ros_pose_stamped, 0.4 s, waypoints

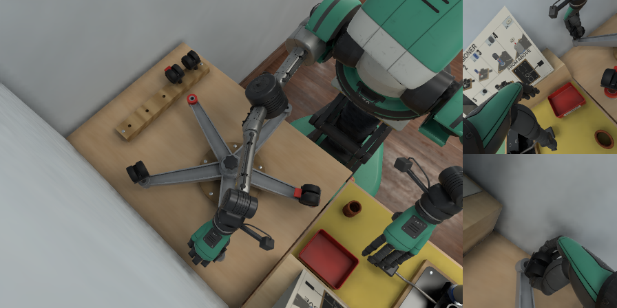R 768 -31 133, -2 -7 -100, 100 0 -2, 43, tips 15 17 124, 21 75 125, 4 75 125, -13 75 122, -28 75 110. L 474 252 220, 0 0 -100, -100 0 0, 96, tips 15 12 123, 21 -106 124, 4 -106 125, -13 -107 122, -28 -104 102. Base. Camera 797 84 1038, -26 -27 -92, -69 73 -2
right_pose: {position: {x: 0.7682, y: -0.0314, z: 0.1331}, orientation: {x: 0.708, y: 0.706, z: -0.031, w: 0.016}}
right_gripper: {position: 0.0431}
right_thumb: {thumb_x: 0.0148, thumb_y: 0.0174, thumb_z: 0.1241}
right_index: {index_x: 0.0209, index_y: 0.0754, index_z: 0.1254}
right_middle: {middle_x: 0.0040, middle_y: 0.0755, middle_z: 0.1253}
right_ring: {ring_x: -0.0128, ring_y: 0.0753, ring_z: 0.1220}
right_little: {little_x: -0.0278, little_y: 0.0746, little_z: 0.1095}
left_pose: {position: {x: 0.4741, y: 0.2521, z: 0.2203}, orientation: {x: 0.707, y: -0.707, z: 0.001, w: 0.001}}
left_gripper: {position: 0.0960}
left_thumb: {thumb_x: 0.0151, thumb_y: 0.0120, thumb_z: 0.1231}
left_index: {index_x: 0.0211, index_y: -0.1057, index_z: 0.1242}
left_middle: {middle_x: 0.0040, middle_y: -0.1063, middle_z: 0.1253}
left_ring: {ring_x: -0.0125, ring_y: -0.1069, ring_z: 0.1216}
left_little: {little_x: -0.0281, little_y: -0.1044, little_z: 0.1022}
base: {forward: 0.0000, left: 0.0000, turn_left: 0.000}

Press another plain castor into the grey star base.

right_pose: {position: {x: 0.7683, y: -0.0313, z: 0.1348}, orientation: {x: 0.708, y: 0.705, z: -0.027, w: 0.017}}
right_gripper: {position: 0.0501}
right_thumb: {thumb_x: 0.0146, thumb_y: 0.0122, thumb_z: 0.1237}
right_index: {index_x: 0.0209, index_y: 0.0801, index_z: 0.1254}
right_middle: {middle_x: 0.0040, middle_y: 0.0800, middle_z: 0.1253}
right_ring: {ring_x: -0.0128, ring_y: 0.0805, ring_z: 0.1219}
right_little: {little_x: -0.0279, little_y: 0.0814, little_z: 0.1096}
left_pose: {position: {x: 0.4735, y: 0.2522, z: 0.2199}, orientation: {x: 0.708, y: -0.707, z: 0.000, w: 0.000}}
base: {forward: -0.0001, left: -0.0001, turn_left: 0.001}
